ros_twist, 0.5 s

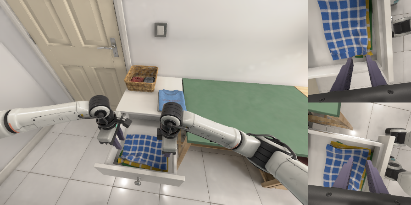R 363 -60 818, 0 -3 -100, -100 9 0, 34. L 400 166 813, 0 -4 -100, -99 11 0, 34. Base. Head 0 45. Camera 152 0 1341, 71 0 -71, 0 -100 0

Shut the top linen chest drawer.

right_twist: {linear: {x: -0.012, y: -0.096, z: 0.083}, angular: {x: 0.02, y: -0.01, z: 0.32}}
right_gripper: {position: 0.037}
left_twist: {linear: {x: -0.089, y: -0.009, z: 0.000}, angular: {x: -0.11, y: -0.06, z: -0.03}}
left_gripper: {position: 0.018}
cmd_vel: {linear: {x: 0.000, y: 0.000}, angular: {z: 0.000}}
head: {pan: 0.00, tilt: 0.00}
